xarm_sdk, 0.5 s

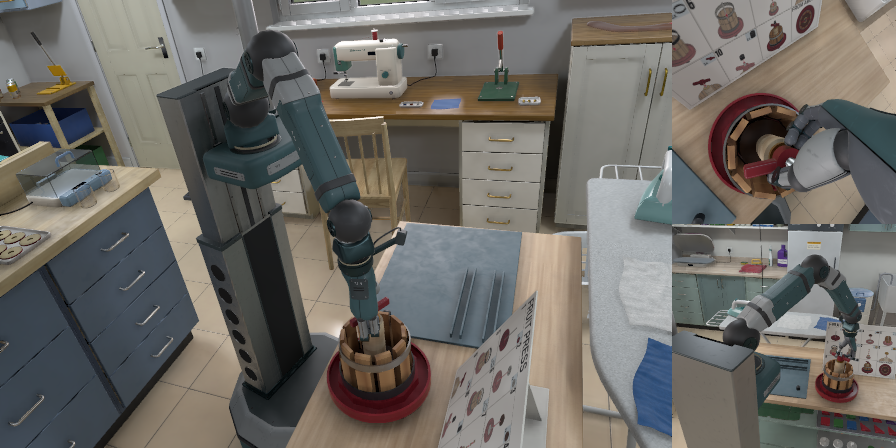R 554 -218 999, -25 54 -80, 34 -72 -60, 22, tips 11 36 125, 23 70 100, 6 77 103. Base. Camera 1038 -835 1699, -57 64 -53, 79 59 -14
arm.set_servo_cartesian([553.8, -217.8, 999.2, -143.2, -0.2, 25.2])
arm.set_gripper_position(197)
arm.move_thumb(10.9, 36.1, 125.1)
arm.move_index(23.0, 70.1, 100.2)
arm.move_middle(6.0, 76.7, 103.1)
base.move(0.0, 0.0, 0.0)

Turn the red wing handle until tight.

arm.set_servo_cartesian([550.4, -216.9, 999.4, -142.6, 0.3, 39.6])
arm.set_gripper_position(50)
arm.move_thumb(25.0, 72.0, 109.2)
arm.move_index(23.0, 70.0, 100.2)
arm.move_middle(4.7, 72.8, 106.0)
